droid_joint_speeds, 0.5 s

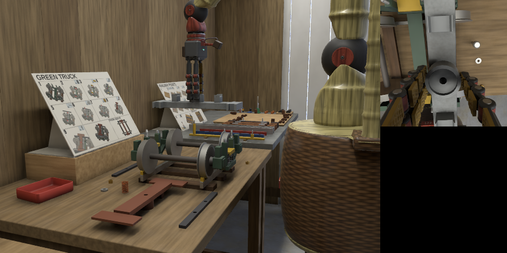R joints 10 -1 28 102 0 50 -8, 509 -82 278, 0 0 -100, -2 -100 0, 49. Torso joints 259. Base. Camera 62 1103 364, 37 -92 -16, -93 -37 -1

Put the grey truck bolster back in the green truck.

[-0.27, 0.09, 0.12, 0.04, 0.01, -0.25, 0.26, 0.71, 0.000, 0.000, 0.000, 0.000]
